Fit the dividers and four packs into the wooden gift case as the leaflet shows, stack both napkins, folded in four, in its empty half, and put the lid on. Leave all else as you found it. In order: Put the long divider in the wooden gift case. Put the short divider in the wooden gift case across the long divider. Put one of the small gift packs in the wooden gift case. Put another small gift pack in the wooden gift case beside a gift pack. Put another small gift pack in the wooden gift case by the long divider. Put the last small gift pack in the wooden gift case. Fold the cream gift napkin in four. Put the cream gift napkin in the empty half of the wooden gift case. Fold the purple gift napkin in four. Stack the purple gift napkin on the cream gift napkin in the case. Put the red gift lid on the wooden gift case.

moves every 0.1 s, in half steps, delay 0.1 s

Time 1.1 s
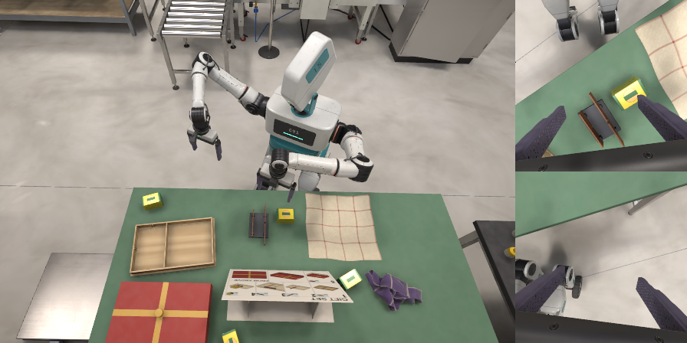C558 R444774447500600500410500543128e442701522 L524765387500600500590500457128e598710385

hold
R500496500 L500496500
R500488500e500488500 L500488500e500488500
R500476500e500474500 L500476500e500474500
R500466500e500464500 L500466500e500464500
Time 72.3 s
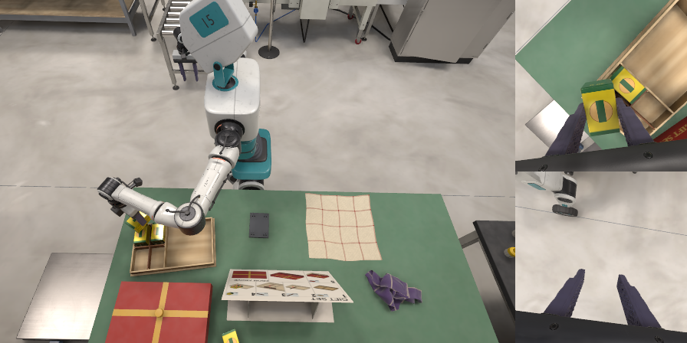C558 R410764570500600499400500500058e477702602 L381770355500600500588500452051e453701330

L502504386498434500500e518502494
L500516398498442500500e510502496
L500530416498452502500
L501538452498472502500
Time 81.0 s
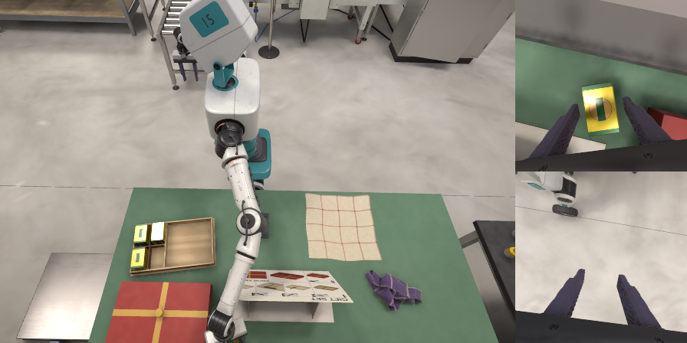C558 R410764570500600500400500500058e477701602 L483794247507598480406500465078e499709330

L500498500500500500466
hold
hold
hold
hold
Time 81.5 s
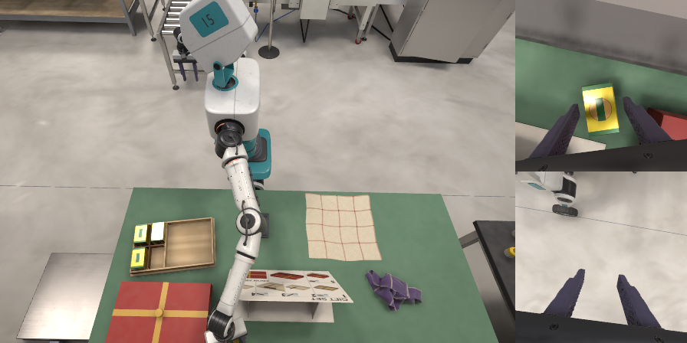C558 R410764570500600500400500500058e477701602 L483794247507598480406500465078e499709330

hold
hold
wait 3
L496480500500510500500
L494454498500522500500e518490502
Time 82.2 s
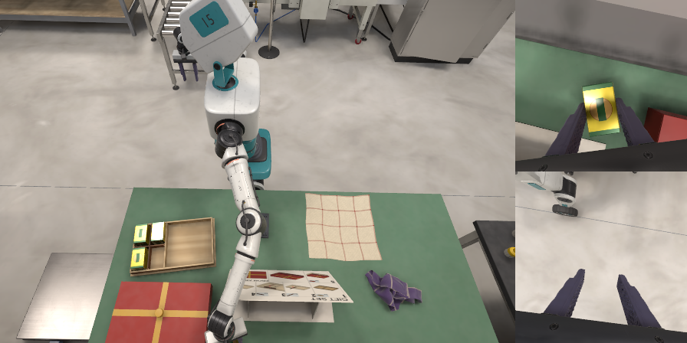C558 R410764570500600500400500500058e477701602 L483794247507598480406500465051e499709330

L494432498500530500500e524484506
L488420498500534500500e518480502
L472424499500528500500
L450434503500518500500
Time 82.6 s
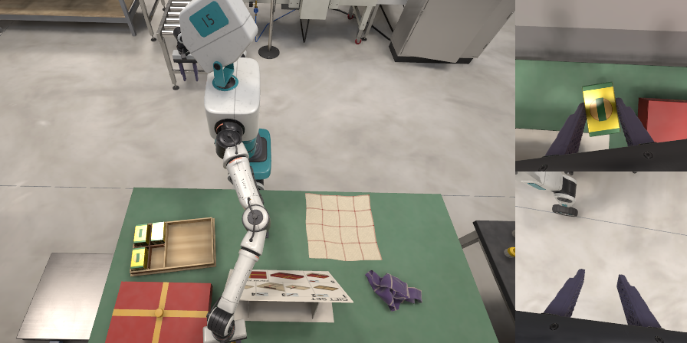C558 R410764570500600500400500500058e477701602 L481780247503598479401500485051e504705331

L434450509
L424466516
L419480524500502500500
L417490530
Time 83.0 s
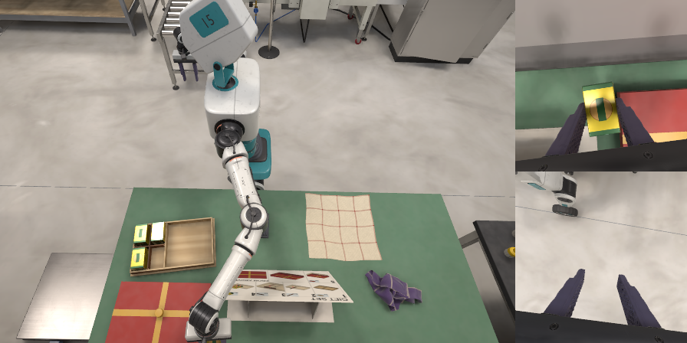C558 R410764570500600500400500500058e477702602 L468769249502598479400500493051e501701330

L421494536e484504494
L425496544
L441498559
L459498571
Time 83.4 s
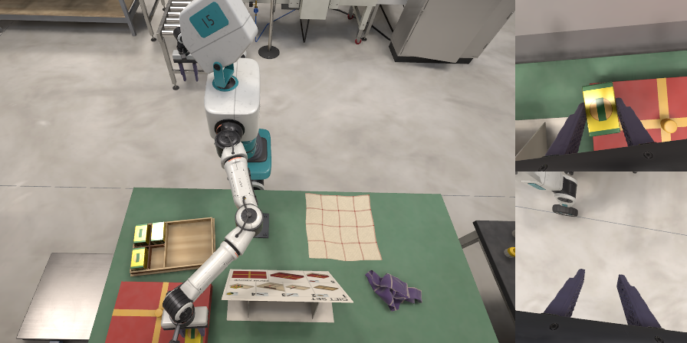C558 R410764570500600500400500500058e477702602 L450767257501598478400500494051e497701329

L476498582
L488500586e542504513
L492502588e540508515
L492502588
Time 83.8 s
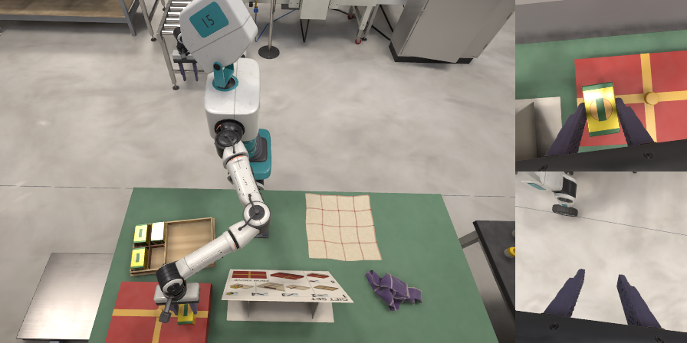C558 R410764570500600500400500500058e477702602 L444767274501597478400500494051e505700332

L486502590
L474500591504498500500
L452502587
L430504583502498500500e454508479
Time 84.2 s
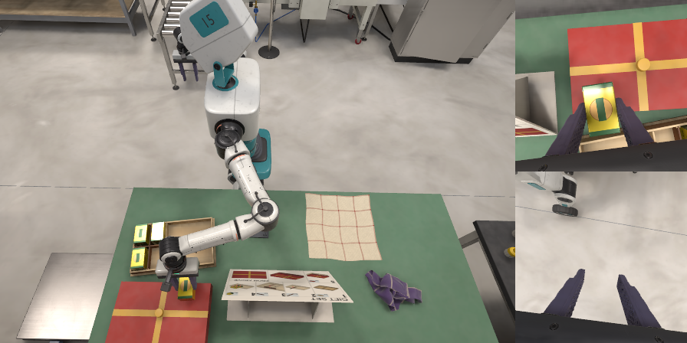C558 R410764570500600500400500500058e477701602 L440767294501598478400500494051e510699334

L412506576502496500500
L401504568500496500500
L397504566500496500500
L399506566500496500500
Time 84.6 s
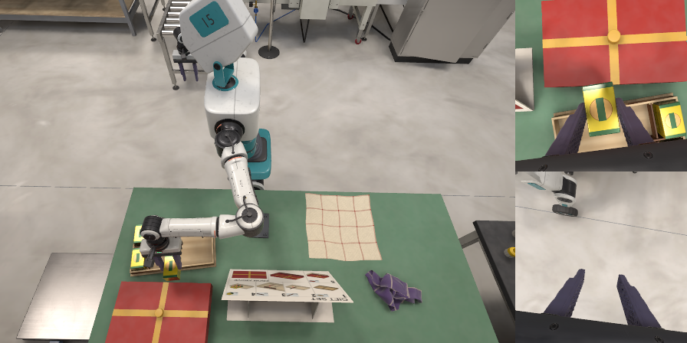C558 R410764570500600500400500500058e477701602 L422768311502598479400500491051e495700329

L409520560
L425534548500498502500
L455540527502498502500
L484538510
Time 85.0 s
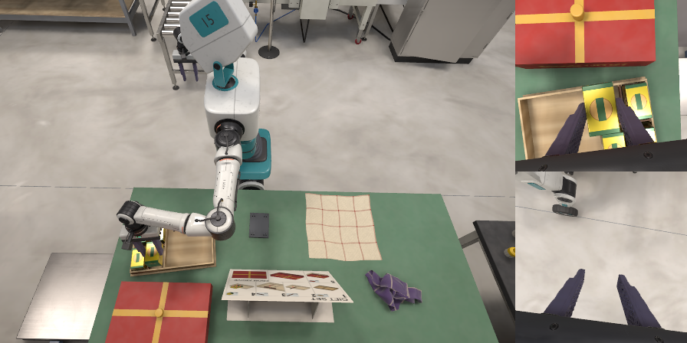C558 R410764570500600500400500500058e477701602 L402772324503598478401501489051e474701327

L498524502
hold
hold
hold
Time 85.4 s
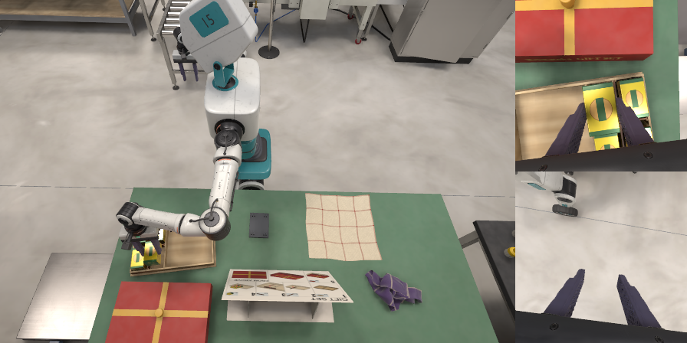C558 R410764570500600500400500500058e477701602 L400778325502598479401500488051e471702327

hold
L502516498
L502534498
L500546498
L500550500
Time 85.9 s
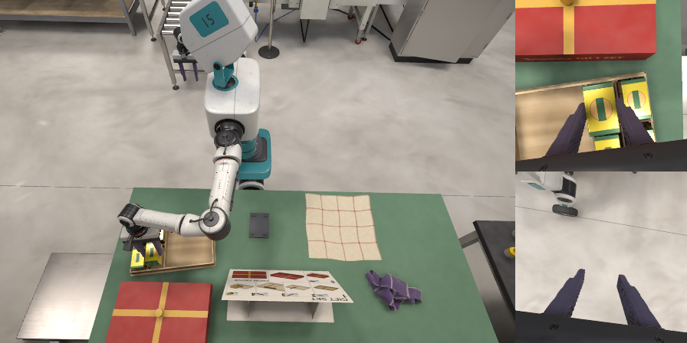C558 R410764570500600500400500500058e477701602 L400781325502598479401500488051e471702327

L500542500
L500530500
L502520500
L500514500
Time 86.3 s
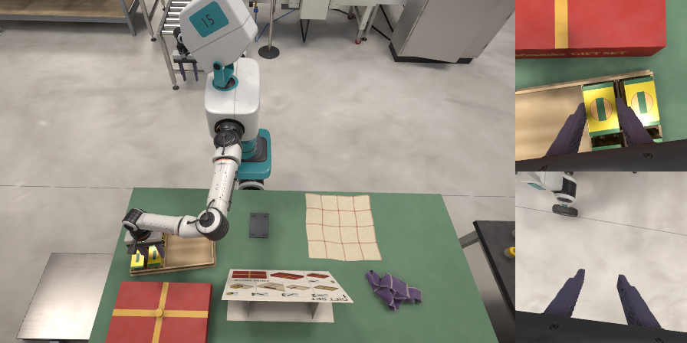C558 R410764570500600500400500500058e477701602 L400791325503598479401500488051e469703327

hold
L500502500
hold
hold
L500500500498500500510
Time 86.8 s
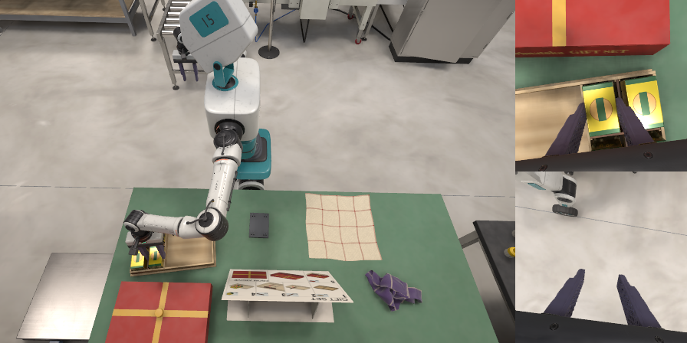C558 R410764570500600500400500500058e477701602 L400793325502598479401500488051e469703327

L500500500498500500507
hold
hold
hold
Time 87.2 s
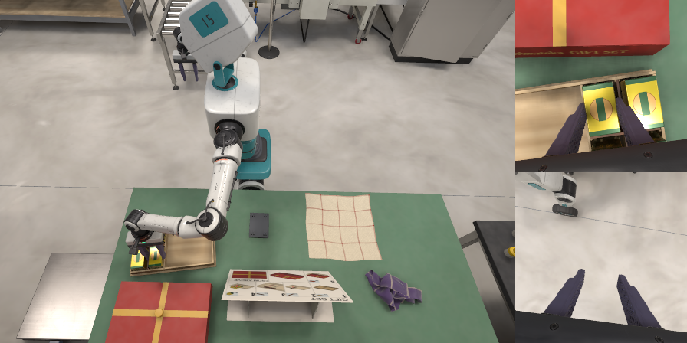C558 R410764570500600500400500500058e477701602 L400793325502598478401500488057e468703327

hold
L500496500
R498500494 L500478500
R494500488500502500500 L500454500
